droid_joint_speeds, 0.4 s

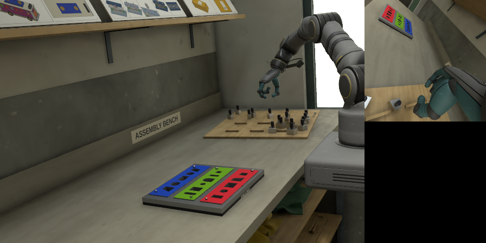R joints 51 48 -1 60 38 84 -111, 441 -317 143, 1 2 -100, 64 77 3, 12, tips 14 22 90, 14 58 91, 5 36 62. Torso joints 520. Base. Camera -129 1218 433, 52 -83 -21, -85 -51 -10

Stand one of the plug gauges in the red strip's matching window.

[0.00, 0.02, 0.00, 0.00, 0.00, -0.02, -0.01, 0.85, 0.000, 0.000, 0.000, 0.000, 0.000, 0.000, 0.000, 0.000, 0.000, -0.077, 0.000, 0.000, 0.000]
